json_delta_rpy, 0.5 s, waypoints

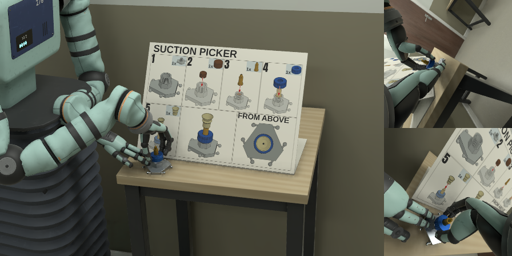R 409 -4 43, 0 0 -100, 40 92 0, 34, tips 13 16 104, 20 63 105, 6 63 105. L 305 6 -15, 10 24 -97, -99 -2 -11, 25, tips 47 -87 63, 22 -121 81, 4 -129 85. Base. Camera 1040 -1273 827, -34 82 -45, 93 36 -5

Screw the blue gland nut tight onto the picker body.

{"right": {"position": {"x": 0.5, "y": 0.4, "z": -0.9}, "rotation": {"roll": 0.1, "pitch": -0.1, "yaw": 11.1}, "grip": 0.17, "thumb": {"thumb_x": 0.9, "thumb_y": 11.6, "thumb_z": -1.8}, "index": {"index_x": -0.9, "index_y": -7.4, "index_z": -0.7}, "middle": {"middle_x": -1.0, "middle_y": -7.8, "middle_z": -1.7}}, "left": {"position": {"x": -3.7, "y": 3.6, "z": -17.0}, "rotation": {"roll": 0.9, "pitch": 6.4, "yaw": 0.0}, "grip": 0.13, "index": {"index_x": 4.1, "index_y": 28.3, "index_z": 20.3}, "middle": {"middle_x": 4.3, "middle_y": 16.0, "middle_z": 13.0}}}
